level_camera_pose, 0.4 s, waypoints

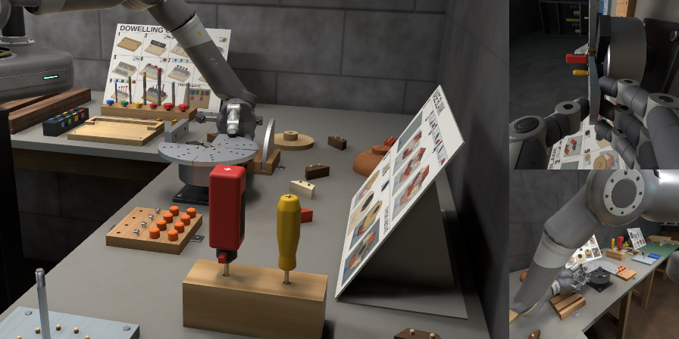R -38 372 1289, -3 5 -100, 3 100 5, 5, tips 0 -15 176, 30 12 178, 0 13 178, -30 12 177. Camera 478, 1 33 95, 100 -3 0
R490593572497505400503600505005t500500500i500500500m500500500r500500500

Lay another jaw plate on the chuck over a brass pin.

R491593572498505400502600505000t500509496i500494498m500495498r500496499
